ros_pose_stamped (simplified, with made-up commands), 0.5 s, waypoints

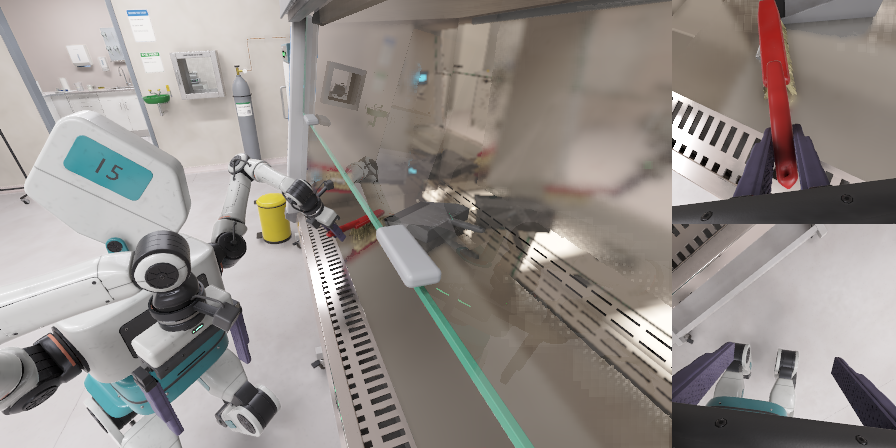R 395 -79 148, 0 0 -100, 0 -100 0, 128. L 246 550 54, 14 55 -83, 97 -23 1, 23. Camera 756 -226 629, -48 72 -49, 84 53 -5
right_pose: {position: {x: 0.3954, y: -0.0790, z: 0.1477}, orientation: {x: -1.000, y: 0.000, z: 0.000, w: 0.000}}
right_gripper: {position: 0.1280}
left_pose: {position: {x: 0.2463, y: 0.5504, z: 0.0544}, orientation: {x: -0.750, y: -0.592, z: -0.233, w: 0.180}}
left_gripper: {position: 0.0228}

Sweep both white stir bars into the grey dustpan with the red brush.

right_pose: {position: {x: 0.3954, y: -0.0795, z: 0.1476}, orientation: {x: -1.000, y: 0.000, z: 0.000, w: 0.000}}
left_pose: {position: {x: 0.1908, y: 0.5842, z: 0.0548}, orientation: {x: -0.689, y: -0.661, z: -0.217, w: 0.203}}
left_gripper: {position: 0.0000}
